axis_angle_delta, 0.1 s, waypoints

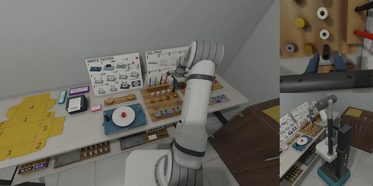R 646 -143 923, 0 0 -100, 96 26 0, 34. Base. Camera 3 150 1544, 68 0 -74, 0 -100 0

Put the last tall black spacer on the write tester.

position: 0.0 0.0 -1.3; rotation: -0.32 -0.94 -0.11 0.4
base: 0.0 0.0 0.0
